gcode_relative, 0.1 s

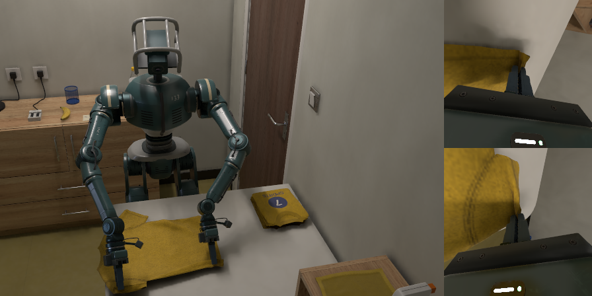R 740 -240 839, 70 2 -72, 68 30 67, 3. L 665 115 811, 69 1 -72, 72 -1 69, 3. Base. Camera 1891 -203 2077, -83 22 -51, 24 97 3

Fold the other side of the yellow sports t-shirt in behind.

T1 G91 G1 X2.9 Y-0.1 Z4.5 A0.0 B-0.6 C-0.4 S0.1
T2 G91 G1 X4.7 Y0.1 Z1.4 A0.1 B-0.2 C0.2 S0.3
